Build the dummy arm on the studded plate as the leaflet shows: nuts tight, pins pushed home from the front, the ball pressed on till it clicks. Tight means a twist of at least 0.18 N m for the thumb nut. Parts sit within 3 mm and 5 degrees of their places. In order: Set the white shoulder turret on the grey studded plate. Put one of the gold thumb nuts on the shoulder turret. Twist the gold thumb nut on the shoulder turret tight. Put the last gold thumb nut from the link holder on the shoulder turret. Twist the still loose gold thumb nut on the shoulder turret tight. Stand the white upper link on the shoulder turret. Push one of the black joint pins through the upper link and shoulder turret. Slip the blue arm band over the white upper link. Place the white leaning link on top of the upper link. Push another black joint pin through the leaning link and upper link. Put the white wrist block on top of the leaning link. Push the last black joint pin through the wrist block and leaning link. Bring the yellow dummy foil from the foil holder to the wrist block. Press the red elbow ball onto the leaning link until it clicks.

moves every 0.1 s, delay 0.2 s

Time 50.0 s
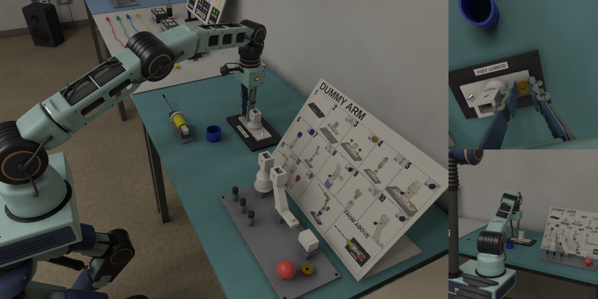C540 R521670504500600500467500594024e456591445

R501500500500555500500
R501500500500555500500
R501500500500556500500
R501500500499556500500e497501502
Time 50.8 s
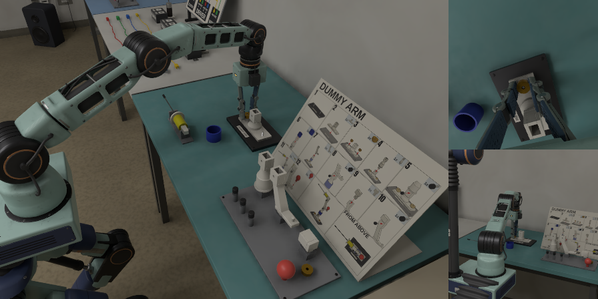C540 R521671504500600500597500525024e454592448

R500500500499547500515
R500500500499509500506
R500500500500468500500
R500499500500448500500
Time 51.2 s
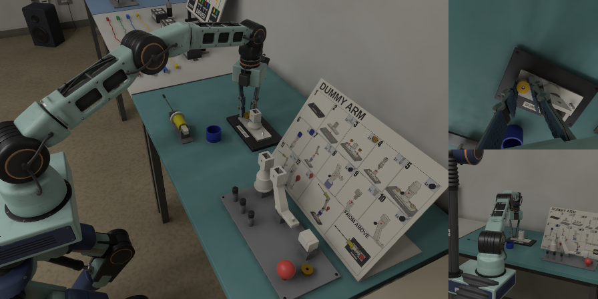C540 R521671504500600500586500449027e452591450

R500500500500444500500
R500500500500444500500
R500500499500444500500
R499500500500445500500
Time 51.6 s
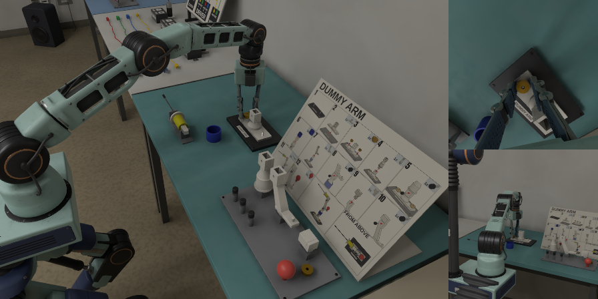C540 R521670504500600500600500508030e453591449

R500500500500445500500
R500500500500445500500
R500500500500444500500
R500500500500444500500
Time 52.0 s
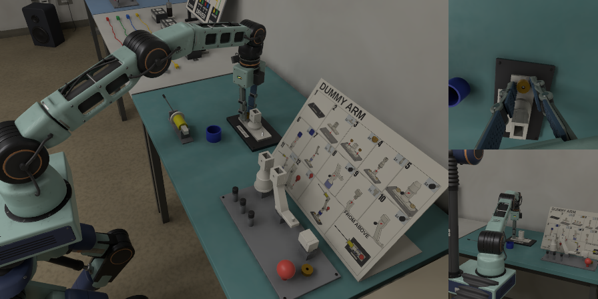C540 R521670504500600500561500580030e454591447

R500500500500445500500e506503494
R500501500500445500500
R500500500500445500500
R500500500499445500500
